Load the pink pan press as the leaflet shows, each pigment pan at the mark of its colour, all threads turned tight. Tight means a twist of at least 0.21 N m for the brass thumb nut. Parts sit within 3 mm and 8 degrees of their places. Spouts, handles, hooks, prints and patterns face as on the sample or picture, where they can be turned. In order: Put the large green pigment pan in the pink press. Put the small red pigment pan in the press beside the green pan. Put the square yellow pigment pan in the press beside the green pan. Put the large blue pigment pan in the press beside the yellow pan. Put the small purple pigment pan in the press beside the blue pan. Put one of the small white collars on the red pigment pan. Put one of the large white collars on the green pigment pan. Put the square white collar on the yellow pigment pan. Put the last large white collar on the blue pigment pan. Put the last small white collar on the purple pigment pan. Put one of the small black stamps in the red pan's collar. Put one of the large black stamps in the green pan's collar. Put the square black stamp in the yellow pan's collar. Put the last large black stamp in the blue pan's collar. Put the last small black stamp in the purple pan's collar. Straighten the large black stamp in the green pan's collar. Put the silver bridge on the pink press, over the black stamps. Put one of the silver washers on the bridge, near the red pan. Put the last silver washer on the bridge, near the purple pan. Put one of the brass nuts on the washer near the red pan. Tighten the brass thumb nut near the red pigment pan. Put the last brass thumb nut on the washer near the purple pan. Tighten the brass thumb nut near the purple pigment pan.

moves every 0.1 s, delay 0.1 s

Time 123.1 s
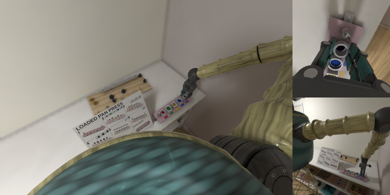C554 R581699397500600500560500420036e644553345 E480554

hold
hold
hold
R499500500
R499501500
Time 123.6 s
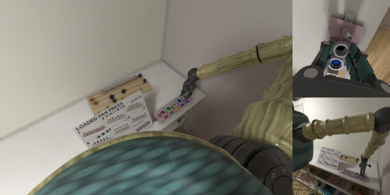C554 R581699397500600500560500420036e644553345 E480554

R499503499
R500504499
R500505500
R499505500
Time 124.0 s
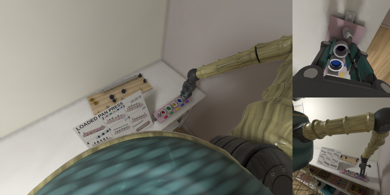C554 R581701397500600500560500420036e643554346 E480554

R499505499
R499505499
R499503500
R500499500
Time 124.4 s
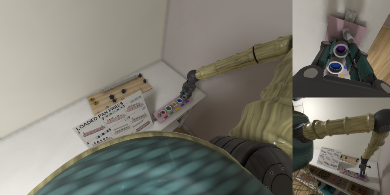C554 R581703398500600500560500420036e641554348 E480554

hold
hold
R499499499
hold
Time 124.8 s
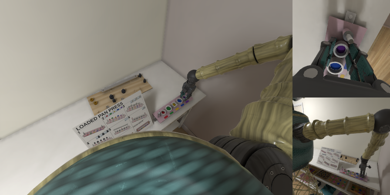C554 R581703397500600500560500420036e642554347 E480554

hold
R499500500500500500510
hold
hold
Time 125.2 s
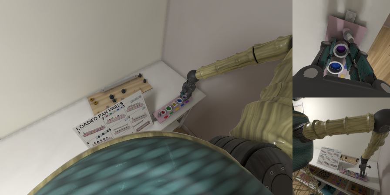C554 R580703397500600500560500420042e641554348 E480554

hold
hold
R498492500
R496482501
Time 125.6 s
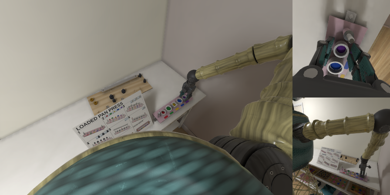C554 R580703397500600500560500420047e642554347 E480554

R487475507
R475473514e489488508
R464478521e475488520
R456487526500500500481e464490529
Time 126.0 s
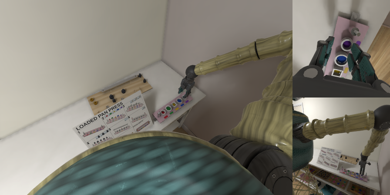C554 R573692402500600500560500420047e637548351 E480554

R452493528e457494533
R452496527e456498532
R452498527e457501529
R452498527e456503527
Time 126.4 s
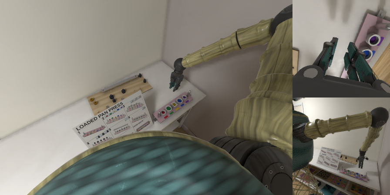C554 R552690414500600500560500420028e618547364 E480554

R452498527500500500500e458505524
R452498528e460506521
R452498527e460507519
R452498528e458508518
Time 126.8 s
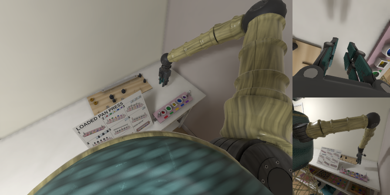C554 R531689426500600499560499420028e598550374 E480554

R453498528e458509516
R452499527e459511514
R453502526e459515513
R456505526
